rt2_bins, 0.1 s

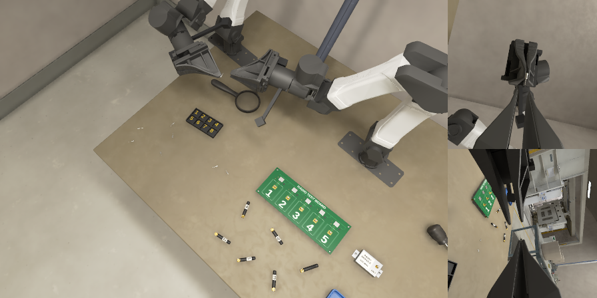R 276 -130 211, 28 95 -14, 14 10 99, 2. L 247 -96 209, 35 -93 7, 11 12 99, 13. Camera 608 273 888, -26 -31 -91, -73 69 -3

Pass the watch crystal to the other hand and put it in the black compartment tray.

0 128 128 128 128 128 128 255 131 124 129 128 130 126 209
